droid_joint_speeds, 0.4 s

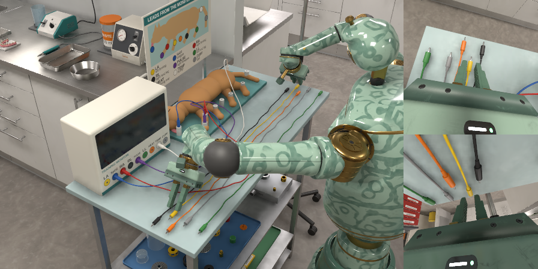R joints 120 56 -134 98 -141 103 -79, 487 -484 37, 0 -57 -82, 100 -1 1, 18. L joints 113 47 -127 100 -147 117 -76, 487 414 36, -2 64 -77, 100 0 -2, 18. Torso joints 312. Base. Camera -141 1184 1003, 46 -67 -58, -83 -55 -2

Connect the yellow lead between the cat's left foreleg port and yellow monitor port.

[-0.13, -0.02, 0.02, -0.05, -0.01, -0.09, 0.08, 0.83, -0.11, -0.02, 0.01, -0.04, -0.02, -0.08, 0.08, 0.83, 0.000, 0.000, 0.000, 0.000]
